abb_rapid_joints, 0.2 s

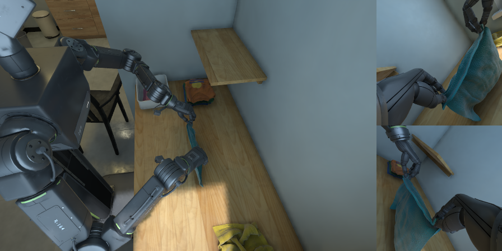R joints 15 34 -20 119 46 -59 -5, 508 -126 225, 26 22 -94, 72 60 35, 0, tips 10 36 104, 18 41 105, 1 43 107, -11 38 102, -24 40 92. L joints 45 46 -69 122 12 -59 60, 505 84 198, 29 -11 -95, -89 33 -31, 2, tips 13 -34 105, 18 -48 106, 1 -47 106, -11 -39 102, -23 -40 92. Torso joints 812. Base. Camera 417 -461 864, 9 62 -78, 99 -13 2
T_ROB_R: MoveAbsJ [15.3,33.7,-19.6,118.9,46.5,-59.5,-5.4], vmax, fine, tool0;
T_ROB_R: g_MoveTo 0.0;
T_ROB_R: Set_thumb [10.1,35.8,104.4];
T_ROB_R: Set_index [17.9,40.6,105.0];
T_ROB_R: Set_middle [1.1,43.3,106.6];
T_ROB_R: Set_ring [-10.6,38.4,101.8];
T_ROB_R: Set_little [-23.6,39.6,91.9];
T_ROB_L: MoveAbsJ [44.5,45.7,-68.9,121.5,12.0,-59.5,59.6], vmax, fine, tool0;
T_ROB_L: g_MoveTo 1.5;
T_ROB_L: Set_thumb [13.1,-33.5,104.6];
T_ROB_L: Set_index [18.3,-47.8,106.1];
T_ROB_L: Set_middle [1.2,-47.5,106.4];
T_ROB_L: Set_ring [-11.0,-39.3,101.9];
T_ROB_L: Set_little [-22.8,-40.4,91.6];
Set_torso [811.7];
Set_base [0.0,0.0,0.0];

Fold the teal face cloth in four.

T_ROB_R: MoveAbsJ [9.9,35.1,-18.8,123.3,44.2,-59.6,-4.1], vmax, fine, tool0;
T_ROB_R: Set_thumb [18.3,70.0,83.1];
T_ROB_R: Set_index [15.6,21.6,94.6];
T_ROB_R: Set_middle [4.4,31.4,99.9];
T_ROB_R: Set_ring [-10.5,39.1,101.7];
T_ROB_R: Set_little [-23.5,39.5,91.9];
T_ROB_L: MoveAbsJ [41.7,46.9,-69.9,124.4,10.1,-60.1,60.4], vmax, fine, tool0;
T_ROB_L: g_MoveTo 0.0;
T_ROB_L: Set_thumb [17.3,-68.1,83.4];
T_ROB_L: Set_index [16.0,-26.6,96.0];
T_ROB_L: Set_middle [4.2,-34.9,99.4];
T_ROB_L: Set_ring [-10.9,-39.7,102.6];
T_ROB_L: Set_little [-22.7,-40.4,91.6];
Set_base [-0.1,0.0,0.0];
